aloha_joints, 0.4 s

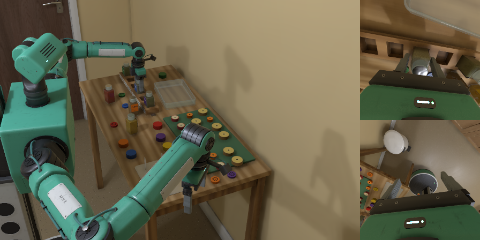R joints 116 69 -95 108 -75 105 -106, 502 -401 285, 0 0 -100, -56 -83 0, 110. L joints 65 89 -72 86 90 -83 9, 468 689 64, 0 0 -100, 21 -98 0, 57. Torso joints 565. Base. Camera 263 -1279 1154, 18 81 -55, 98 -21 1
[1.132, 1.545, -1.252, 1.495, 1.570, -1.448, 0.156, 0.51, 2.016, 1.210, -1.656, 1.885, -1.311, 1.834, -1.848, 1.00, 0.565, 0.000, 0.000, 0.000]

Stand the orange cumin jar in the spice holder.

[1.207, 1.575, -1.149, 1.544, 1.565, -1.631, 0.253, 0.58, 2.016, 1.211, -1.656, 1.886, -1.311, 1.834, -1.848, 1.00, 0.565, 0.000, 0.000, 0.000]
